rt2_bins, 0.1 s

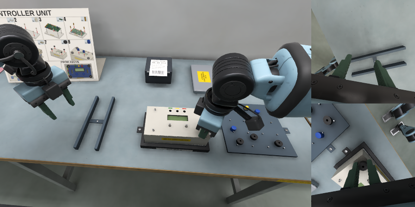R 437 -123 891, 1 0 -100, -90 44 -1, 20. L 471 319 916, -1 0 -100, 87 -48 -1, 55. Base. Head 4 50. Camera 196 5 1292, 64 5 -77, 7 -100 0

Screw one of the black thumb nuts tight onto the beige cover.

0 128 128 128 128 128 94 230 128 128 128 128 128 128 127 128 128 128 128 128
